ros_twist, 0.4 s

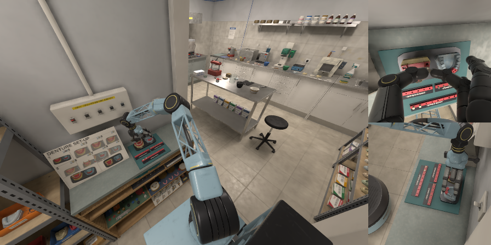R 877 39 75, 9 -20 -98, -8 -98 19, 3, tips 0 -15 158, 30 95 176, 0 12 160, -30 94 176. Camera 11 155 914, 63 -44 -64, -57 -82 0

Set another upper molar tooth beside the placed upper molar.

twist: {linear: {x: 0.015, y: 0.004, z: -0.008}, angular: {x: -0.01, y: -0.01, z: 0.16}}
gripper: {position: 0.000}
thumb: {thumb_x: 0.000, thumb_y: 0.000, thumb_z: 0.000}
index: {index_x: 0.000, index_y: 0.000, index_z: 0.000}
middle: {middle_x: 0.000, middle_y: 0.000, middle_z: 0.000}
ring: {ring_x: 0.000, ring_y: 0.000, ring_z: 0.000}
